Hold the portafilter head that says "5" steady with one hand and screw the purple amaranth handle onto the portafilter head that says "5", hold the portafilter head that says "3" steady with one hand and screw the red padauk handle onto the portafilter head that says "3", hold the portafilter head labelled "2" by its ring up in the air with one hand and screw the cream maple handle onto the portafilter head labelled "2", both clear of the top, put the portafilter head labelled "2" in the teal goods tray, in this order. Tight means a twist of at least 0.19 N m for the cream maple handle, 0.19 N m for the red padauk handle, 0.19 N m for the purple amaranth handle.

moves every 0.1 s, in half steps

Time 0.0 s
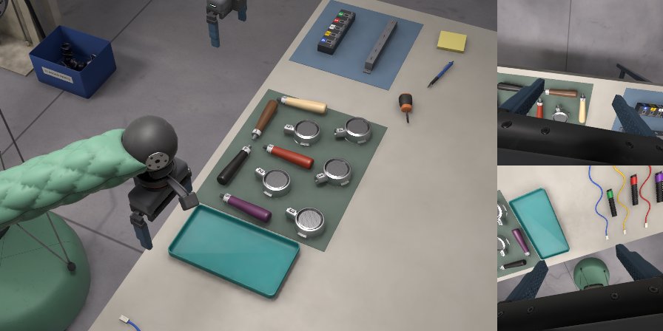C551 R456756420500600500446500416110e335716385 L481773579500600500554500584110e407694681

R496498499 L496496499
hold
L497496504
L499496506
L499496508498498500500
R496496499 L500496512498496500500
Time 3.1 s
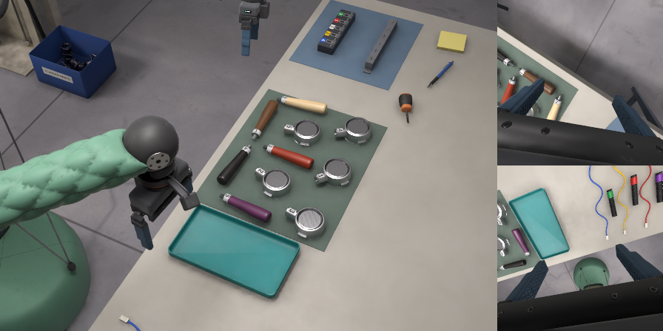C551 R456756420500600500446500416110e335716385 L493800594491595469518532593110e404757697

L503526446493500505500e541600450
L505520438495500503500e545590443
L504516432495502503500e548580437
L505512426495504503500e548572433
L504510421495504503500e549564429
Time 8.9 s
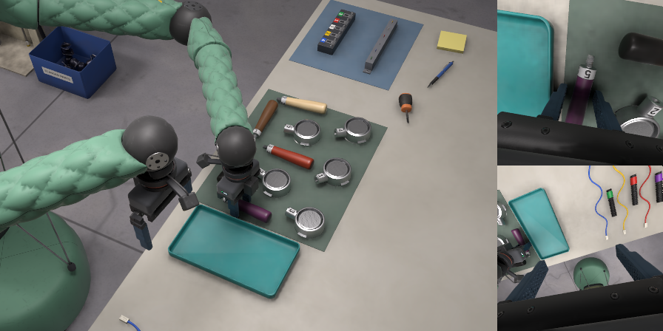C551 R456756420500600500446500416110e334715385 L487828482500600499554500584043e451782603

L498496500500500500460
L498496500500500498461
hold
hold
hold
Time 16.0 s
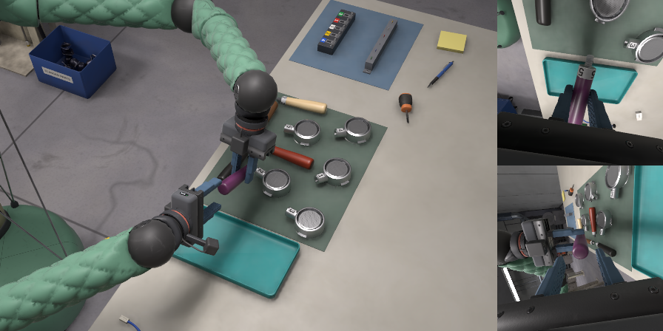C551 R478781458551534579493593464050e329786383 L489792475483595474584500446025e453771604

R538524561e557510545
R535520557500500500500e551512543
R522514538 L496494499
R509504518
R501500504
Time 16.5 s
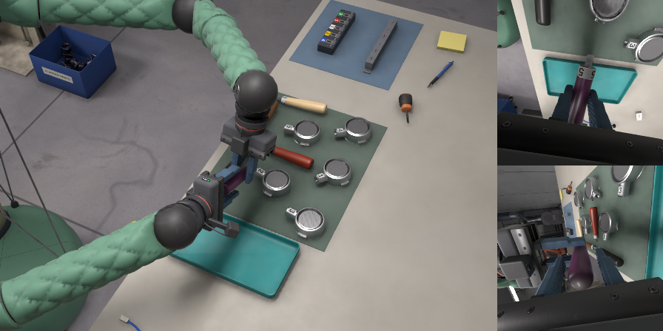C551 R486787470550535579492593464050e338787390 L489792475483595474584500446025e453771604

hold
L498496500
R498496502500500500460
R498496502500500500460
R496496499500500500460
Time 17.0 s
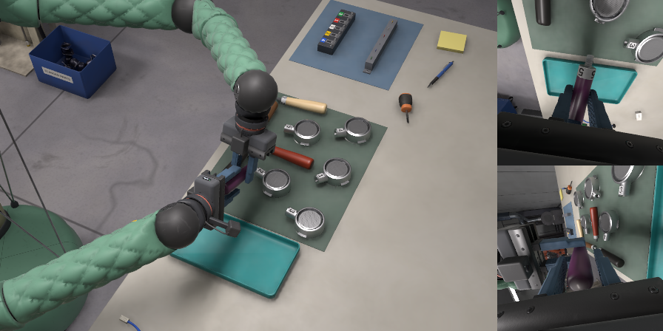C551 R486787471550535579492593464033e339787390 L489792475483595474584500446025e453771604

R496496499500500498467 L496496499
hold
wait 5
R496494499
hold
R498494500500500500500
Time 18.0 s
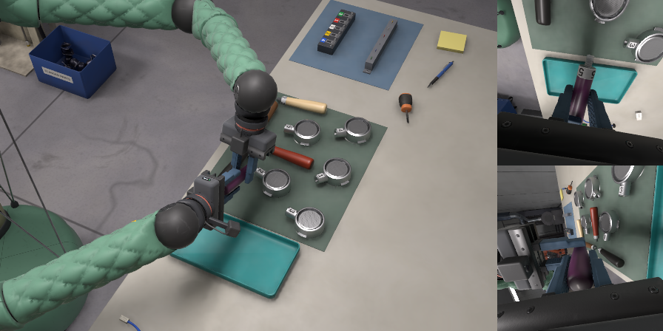C551 R486787471550535579492593464029e338787390 L489792475484595474584500446025e453771604

hold
hold
R496496499 L496498499500502500535
hold
hold
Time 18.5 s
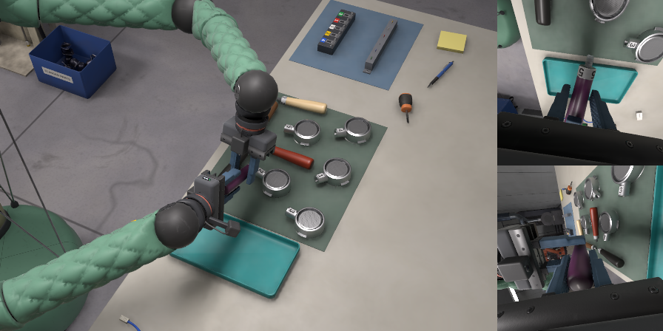C551 R486787471550535579492593464029e338787390 L489792475483595474584500445044e453772604

hold
hold
hold
L500484502
L501472506500498498534
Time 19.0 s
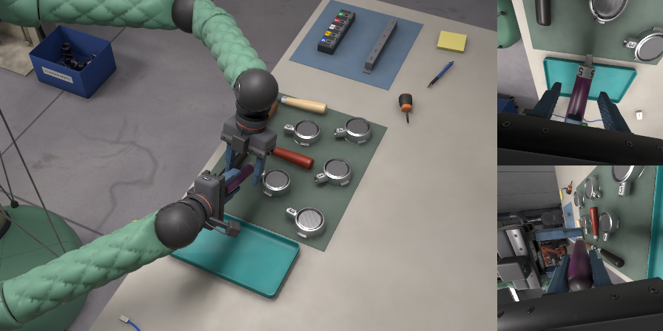C551 R486787471550535579492593464029e338787390 L489790476483595474584500445060e453771604

L506460513
L511456520502494500500
L519468532501480504500
L527484543501462506500e497496528
L543494566503436509500e493498550
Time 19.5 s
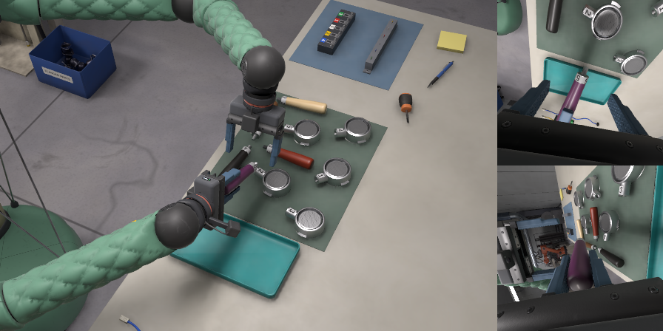C551 R486787471550535579492593464029e339787390 L495783485486595472594503465094e453768610

R498494502 L557494583504418511500e490502559
L568496601508404514500e489496561
R496496499 L569498605510400514500e488494557
L570498610514398515500e490490545
L570504612518396515500e492490533
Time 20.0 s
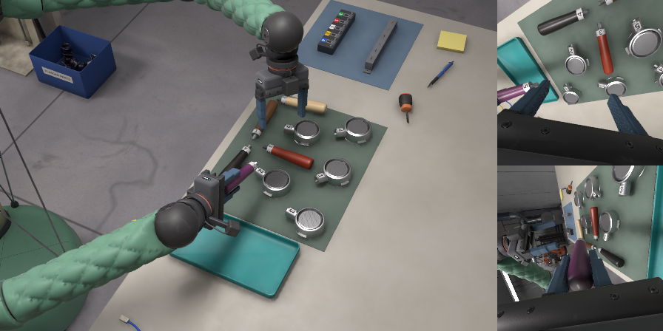C551 R486787471550535579492593464029e338787390 L514784513500597475582514555094e449765629

L568524609522396514500e494494521
L563548604524398514500e496504510
L550572586524408512500e499516496
L535590567523424510500e503526482
R496496497 L521598542517446507500e504532476
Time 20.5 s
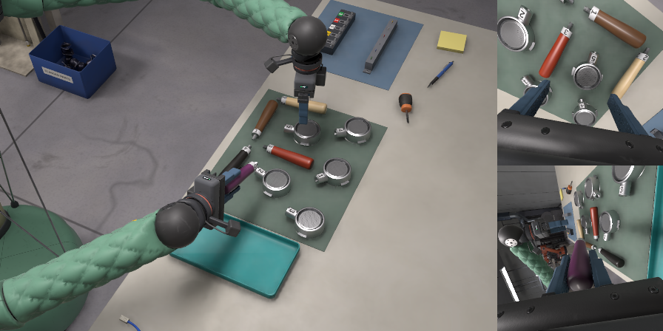C551 R486787471550535579492593464029e338787390 L528800536501600495517505598094e447766635

L508590522511468504500
L499564508506484501500
L496538501
R496494501 L496514499
hold
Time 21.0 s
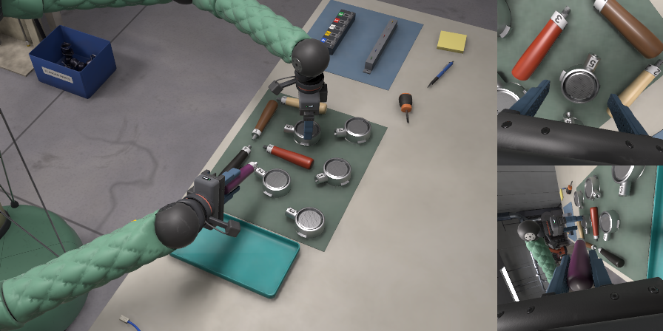C551 R486787471550535579492593464029e338787390 L529816539499600500501500600094e447771635

L498496500
hold
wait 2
L498502500
L498512500
L498526500
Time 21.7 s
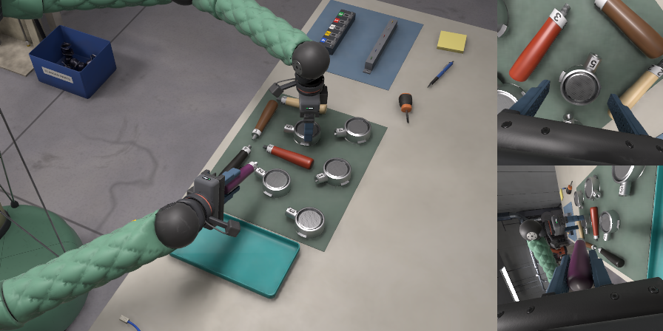C551 R486787471550535579492593464029e338787390 L529819539499600500501500600094e446772635

L500536500500500498500
L498530500
L496518499
hold
L498498500
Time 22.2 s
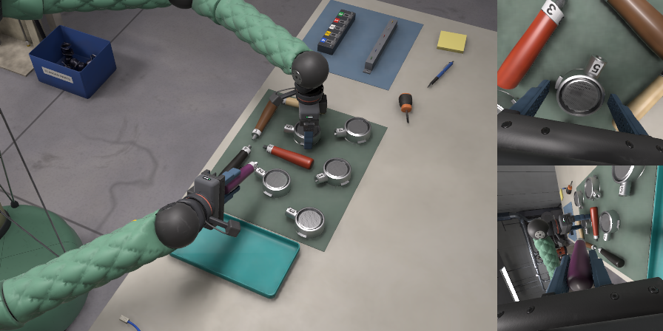C551 R486787471550535579492593464029e338787390 L530825539500600500501500600094e446775635

L498496500500500500460
L498496500500500500460
L498496500500500500460
L496496499500500500460
L496496499500500500490
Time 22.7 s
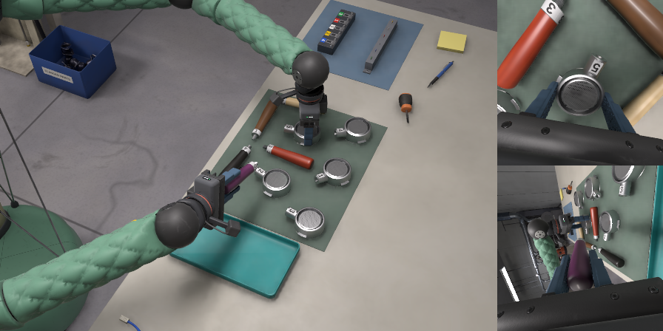C551 R486787471550535579492593464029e338787390 L530825539500600501501499600069e446775635

L496496499498500500490
L496496499498500500490
L496496499500500500500
hold
hold
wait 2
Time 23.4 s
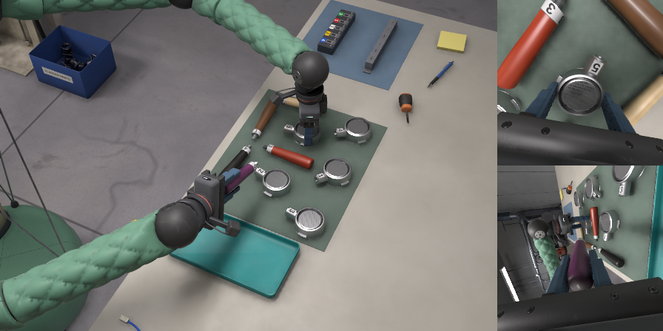C551 R486787471550535579492593464029e338787390 L530825539500600500501500600069e446775635

L496480499
L496460499e507488485
L498426500
L496404497500496500500
L487408483498480502500
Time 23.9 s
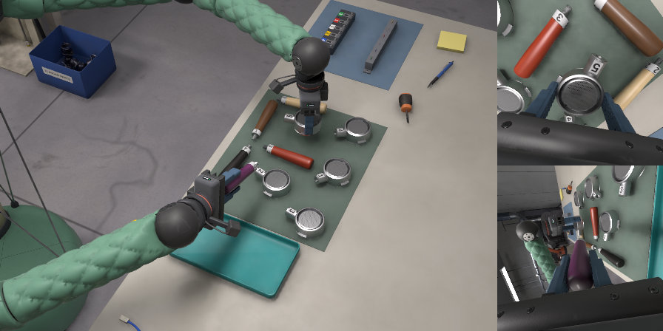C551 R486787471550535579492593464029e338787390 L530812539500600500500500600069e447770635

L474428465495458505500
L460460440492436509500e512506457
L449484422490418512500e510518455
L442494415491410517500e511524447
R496496499 L440494414493410519500e509528447
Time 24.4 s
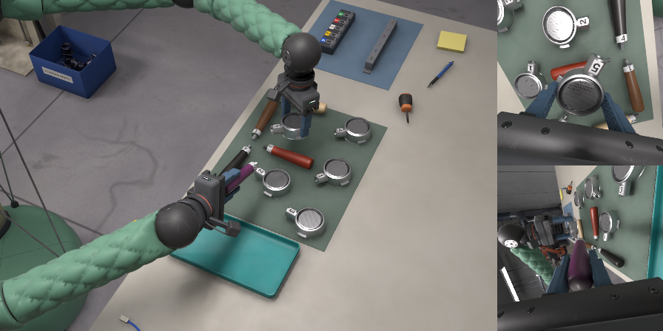C551 R486787471550535579492593464029e338787390 L519803522493599491440503580069e449771628

L443492417493418519500e510528445
L450490428495430517500e506526452
L458486440498450512500e508514453
L469484458499478506500
L480484474500494502500
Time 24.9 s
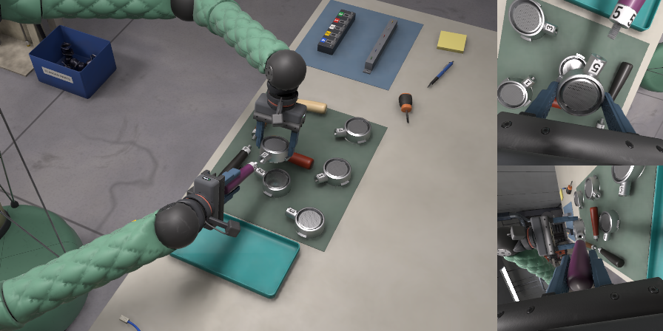C551 R486787471550535579492593464029e338787390 L507801504488598482407496537069e450775620

L488488486
L491490492
hold
hold
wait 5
R498496500
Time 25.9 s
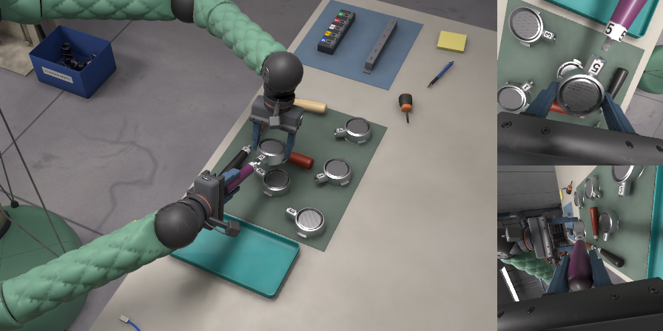C551 R486787471550535579492593464029e338787390 L506800502488598482407495537069e451775619

R500498502
R501500504502500498500
R503502507
R503502509 L498494500
R503500509
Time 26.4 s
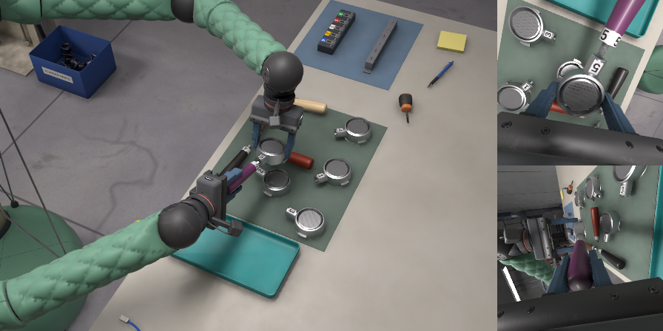C551 R487788472550534580492593465029e339788391 L506800502488598482407495537069e451775619

R501498506
R498496502504500503500 L496494499498500500500
R498496502516510523500 L496494499
R498496502532520548500
R498496502545530569500e512472500
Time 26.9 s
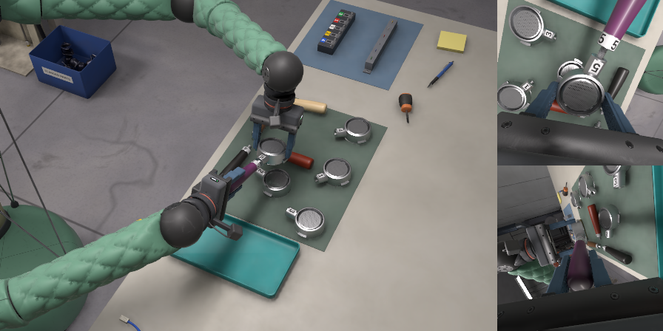C551 R488789473550534580472593478029e340786391 L506800502488598482407496536069e450775619

R498496502554536585500
R496496501557538589500
R496496501559540592500
R498496500561540592500e514460500
R498496500559538592500
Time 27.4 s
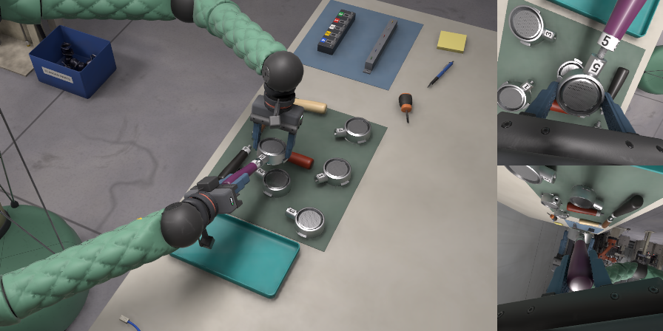C551 R488789473550533580417545534029e340774387 L506800502488598482407496537069e450775619

R498496502561540594500
R496496501557540591500e517454505
R496496501559540594500e515446505
R498496502561540594500
R498496502559538592500
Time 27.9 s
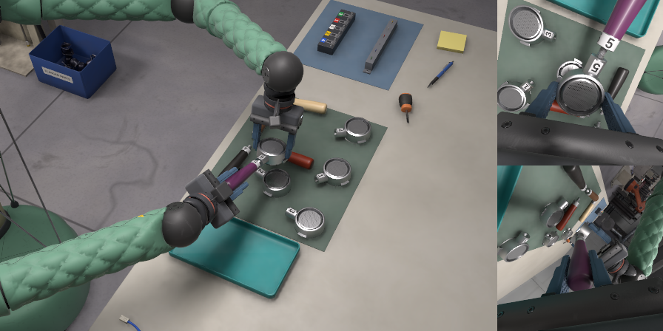C551 R488789473551533579450436559029e340758385 L506801502488598482407496536069e450775619

R498494502559538594500e522446516
R498496502559538594500
R498496502559538594500
R498496502561540594500
R496496501559540592500e524450525
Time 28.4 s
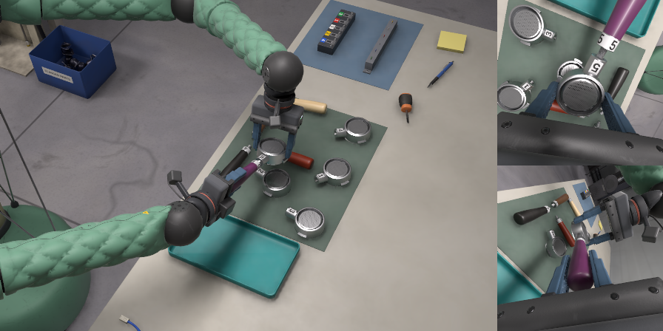C551 R488789473551534579543410511029e343741387 L506800502488598482407495536069e450775619

R496496501559538590500
R498496502559538592500
R498496502561538594500
R498496502559538592500
R498496502559538590500e532458540
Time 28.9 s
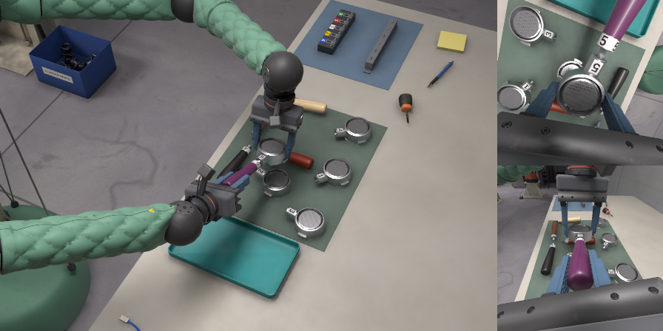C551 R488789473551535579586485451029e346725392 L506800502488598482407496536069e450775619

R498496502561538592500
R498494502561538594500
R498496502559538592500
R498496502561540594500
R498496502557538589500
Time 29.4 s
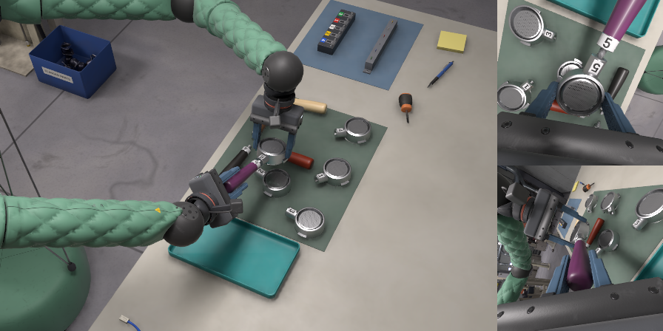C551 R488789473550534580533578446029e350710401 L506800502488598482407496536069e450774619

R498496502549532578500
R498496502539524558500e530490540
R496498501523514532500
R496496501507504509500
hold
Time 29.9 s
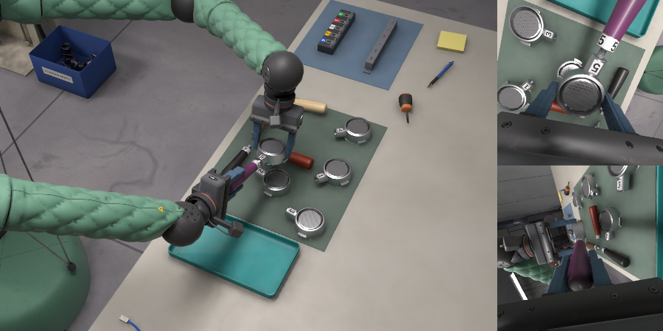C551 R488789473550534580484594470029e352704407 L506800502488598482407495536069e450775619

hold
R498496502500498500510
hold
hold
hold
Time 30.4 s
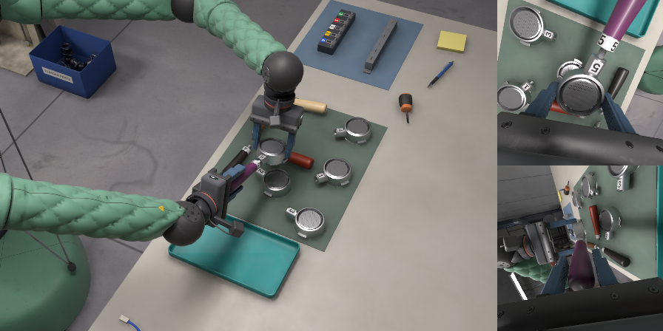C551 R488789474550534580484594470039e352703407 L506801502488598482407496537069e450775619

R496498499492494486500
R496498499478484464500e505550483
R496498497462474439500
R497498495449466420500e498572467
R496496499443462411500
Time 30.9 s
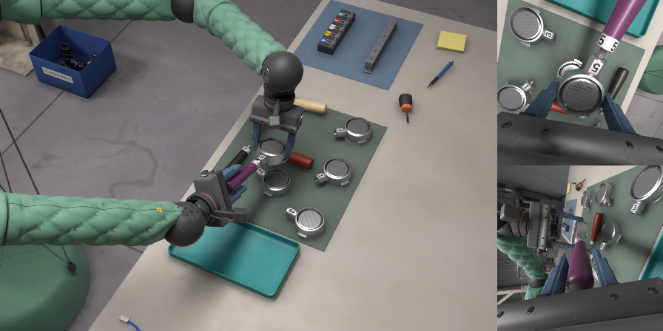C551 R488789473550534580530580447039e350712400 L506800502488598482407496537069e450775619

R496496501441460406500
R496496499439460406500
R496498499439460406500
R496496499443462409500e506564489
R496498499441460406500
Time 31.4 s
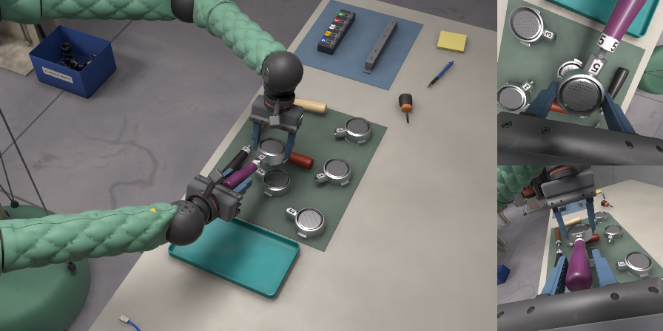C551 R488789474550535579586490450039e346727391 L506800502488598482407496537069e450775619

R496496499439460406500
R498498500441462408500
R498496500441460406500
R496496499441460408500
R496496499439460406500
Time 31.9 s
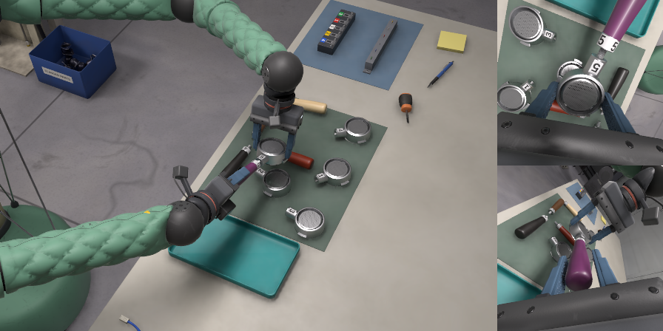C551 R488789473551535579544411511039e343743387 L506800502488598482407496537069e450775619

R496494501443462409500
R496496499441460406500
R498496500441460406500e505574509
R498496500441460408500
R496496501443462409500
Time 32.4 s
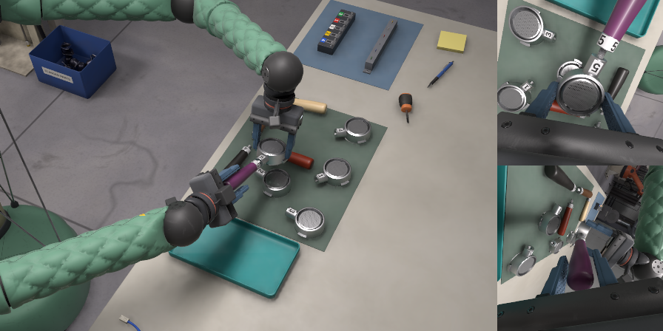C551 R488789473551534579461427556039e341759385 L506801502488598482407496537069e450775619

R496496501441460406500
R496496499441460408500
R498496500441460406500e510566524
R498498502441460406500
R496496501441460406500
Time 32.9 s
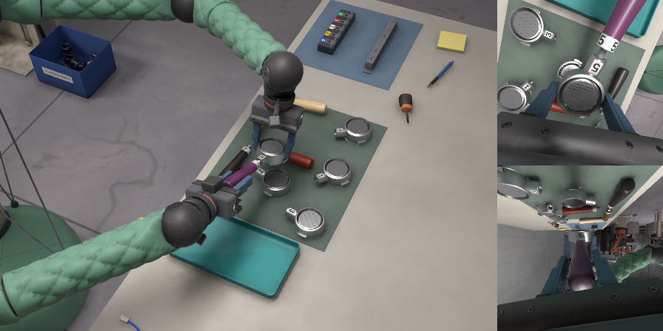C551 R488789474550533580414531541039e340776388 L506800502488598482407496537069e450775619

R496496499441462408500
R498496500443462411500
R498496502443460411500e515546531
R496498501446464415500
R496496499455472431500
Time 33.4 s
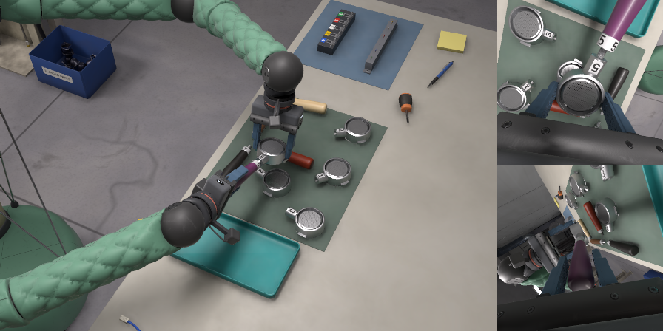C551 R488789474550534580461591486039e340788392 L506800502488598482407496537069e450775619

R496496499468480450480
R498494500486490475500
hold
hold
R496496501
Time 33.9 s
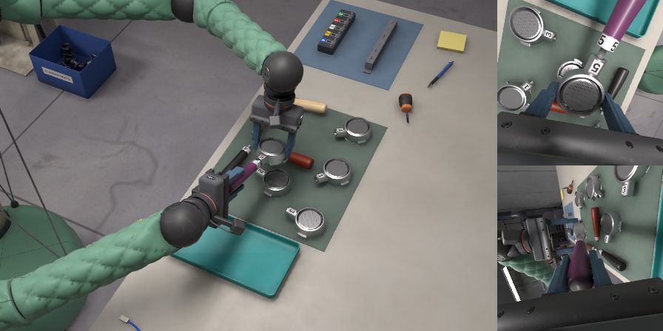C551 R488789473550534580493593465029e340791394 L506800502488598482407496537069e450775619

hold
R496496499506504511500
R496496499522514534500
R498496502537524557500
R498494502548530575500e514470500
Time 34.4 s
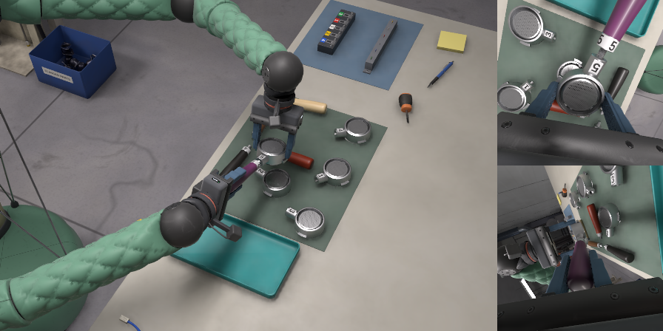C551 R488789473550534580468593481029e340789392 L506800502488598482407496537069e450775619

R496496501556536587500
R496496499559538590500
R496496499559540592500e513464498
R498494500561540594500
R498494502559538592500e516454501
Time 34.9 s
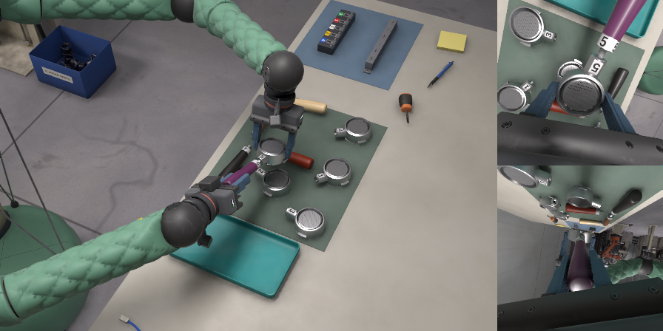C551 R488789473551533580414528543029e340777388 L506800502488598482407495536069e450775619

R498496502559538590500
R496494499559540592500
R496496499559540592500
R498496500559538592500e523450510
R498496502557538591500
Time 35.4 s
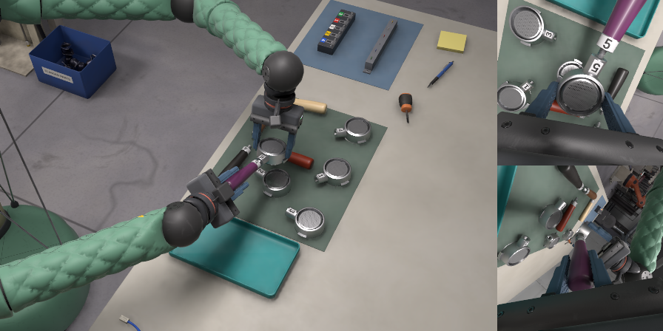C551 R488789474551533579455432557029e341761385 L506800502488598482407495536069e450775619

R498494502559538594500
R498496502559538594500
R498496500559538592500
R496496499559538592500
R496496499559538592500e526450525
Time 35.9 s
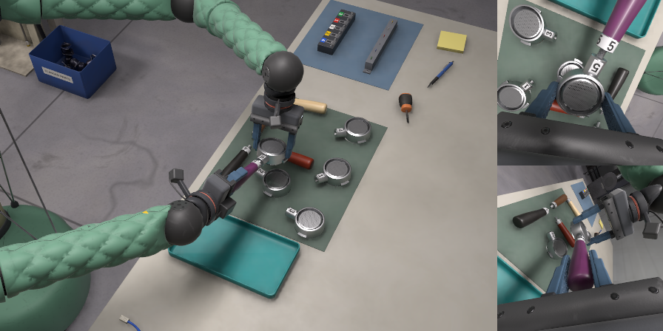C551 R488789474551534579547412508029e342744386 L506800502488598482407495536069e450775619

R496496501561538594500
R498494502561538594500
R498494502559538592500
R496496499561540592500
R496498499559538590500
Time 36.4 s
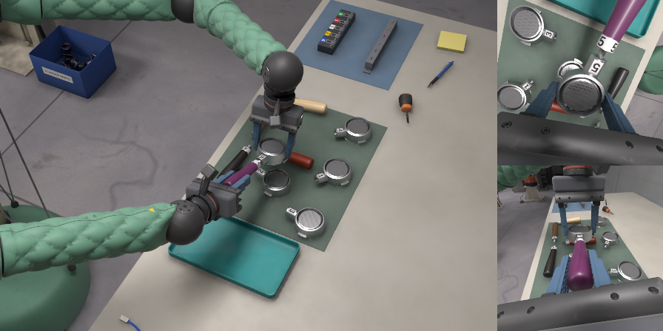C551 R488789474550535579586492449029e345728391 L506800502488598482407496536069e451775619

R498496500561540594500
R498496500561540594500
R496496501559538592500e533460544
R496496501561540592500
R496494501556536587500
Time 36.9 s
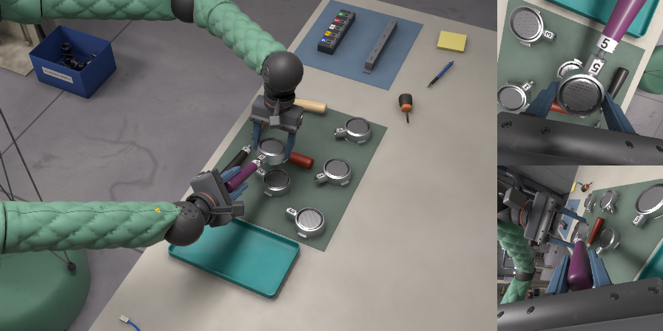C551 R488789474550534579528581448029e349713399 L506800502488598482407496537069e450774619

R496496501548530573500
R498496500535522553500
R496496499518510525500
R496496499
hold
